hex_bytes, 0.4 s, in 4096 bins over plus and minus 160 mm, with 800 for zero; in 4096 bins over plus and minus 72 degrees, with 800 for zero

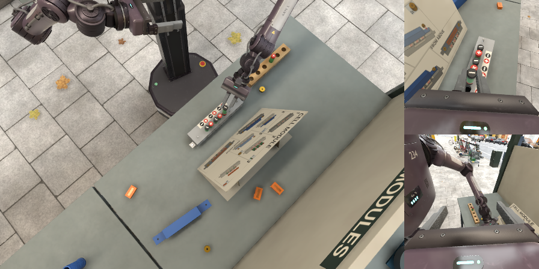R -93 607 513, 86 32 39, 45 -16 -88, 110. L 100 1038 389, -39 68 -62, -84 0 54, 19. Base. Camera 1976, 0 97 25, 100 0 0

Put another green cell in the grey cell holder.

8008008008008008000007E17F9817800800800FEF800800800
